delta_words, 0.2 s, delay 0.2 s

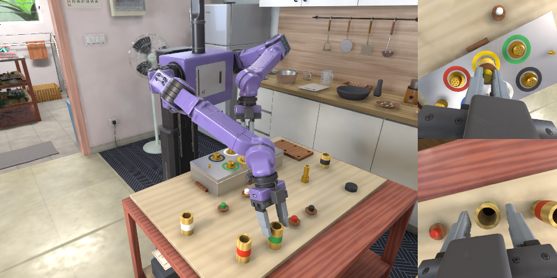R 180 554 618, 21 93 -31, -82 -1 -57, 58. L 143 450 988, 0 97 -26, -100 0 -2, 16. Base. Camera 634, 0 42 91, 100 1 0

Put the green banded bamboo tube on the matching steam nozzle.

R down 5 tipaway 0 L down 5 tipaway 0 close 16 B500500500
